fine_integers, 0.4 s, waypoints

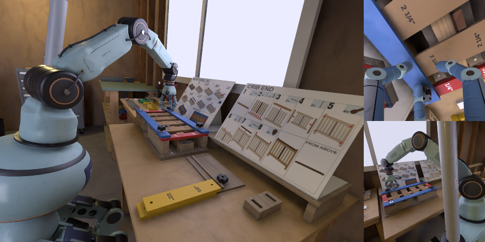R 487 333 112, 1 0 -100, -52 86 0, 49, tips 0 -33 147, 29 16 146, -33 4 145. Base. Camera 81 -641 340, 45 85 -28, 89 -44 8
48747,33346,11159,-8382,30212,15,4933,0,-3258,14660,2859,1579,14617,-3253,382,14510,0,0,0

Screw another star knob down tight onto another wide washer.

48101,34339,11037,-9121,30076,46,4747,0,-3274,14663,2884,1602,14626,-2258,2026,14555,-32,23,13
